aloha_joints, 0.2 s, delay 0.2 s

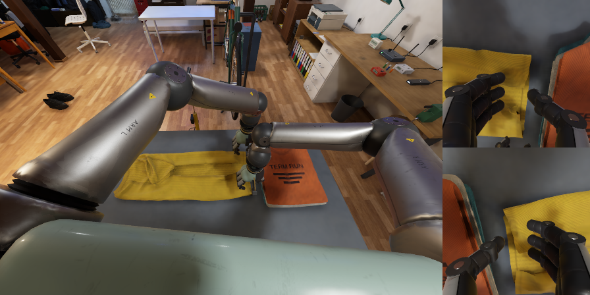R joints 76 27 -101 112 -78 -18 78, 401 -96 77, -1 0 -100, -11 99 0, 32, tips 0 -26 145, 23 24 147, 0 24 146, -23 24 146. L joints 94 -11 -126 63 -58 19 -97, 566 -67 103, 1 0 -100, 9 -100 0, 32, tips 0 25 145, 23 -24 146, 0 -24 147, -23 -24 146. Torso joints 799. Base. Head 5 55. Camera 129 5 734, 57 5 -82, 9 -100 0
[1.647, -0.190, -2.198, 1.099, -1.013, 0.331, -1.687, 0.25, 0.000, 0.025, 0.145, 0.023, -0.024, 0.146, 0.000, -0.024, 0.147, -0.023, -0.024, 0.146, 1.329, 0.478, -1.767, 1.958, -1.367, -0.313, 1.364, 0.25, 0.000, -0.026, 0.145, 0.023, 0.024, 0.147, 0.000, 0.024, 0.146, -0.023, 0.024, 0.146, 0.799, 0.000, 0.000, 0.000, 0.088, 0.958]

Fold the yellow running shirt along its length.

[1.647, -0.190, -2.198, 1.098, -1.013, 0.332, -1.687, 0.25, 0.000, 0.025, 0.144, 0.023, -0.024, 0.146, 0.000, -0.024, 0.147, -0.023, -0.024, 0.146, 1.327, 0.449, -1.763, 1.944, -1.373, -0.311, 1.380, 0.25, 0.000, -0.026, 0.144, 0.023, 0.024, 0.147, 0.000, 0.024, 0.146, -0.023, 0.024, 0.146, 0.799, 0.001, -0.011, 0.001, 0.088, 0.958]
